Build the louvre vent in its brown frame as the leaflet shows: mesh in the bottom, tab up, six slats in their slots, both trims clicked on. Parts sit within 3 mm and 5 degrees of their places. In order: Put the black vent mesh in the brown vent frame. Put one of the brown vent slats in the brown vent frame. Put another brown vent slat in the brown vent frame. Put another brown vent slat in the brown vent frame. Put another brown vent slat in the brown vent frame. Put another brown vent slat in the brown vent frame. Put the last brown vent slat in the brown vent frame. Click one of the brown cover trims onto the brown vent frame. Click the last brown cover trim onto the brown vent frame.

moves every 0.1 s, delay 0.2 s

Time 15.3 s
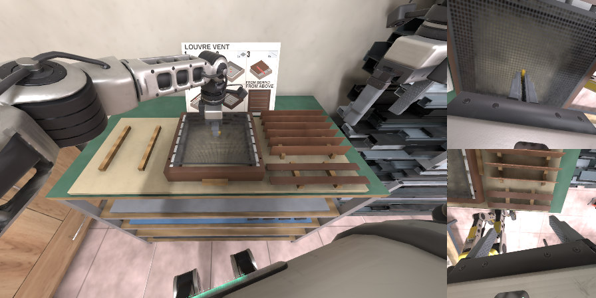C548 R575545313500600500596500530110e622504261 L493589348500600500501500400005e448524292 E483549

hold
L500503500
L500507499
L500513499
L499518500
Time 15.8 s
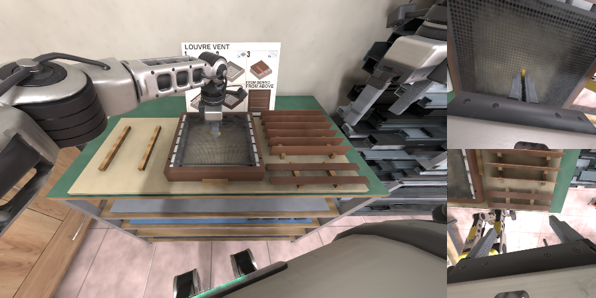C548 R575545313500600500596500530110e622504261 L493590348500600500501500400005e448525292 E483549

L500522500
L500522500
L501518500
L501512500
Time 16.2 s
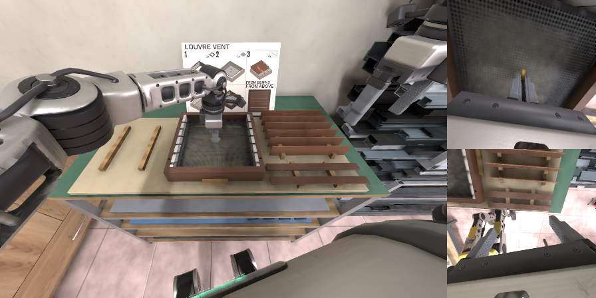C548 R575545313500600500596500530110e622504261 L492598348500600500501500400005e449529292 E483549

L500506500
hold
hold
L500500500500500500515
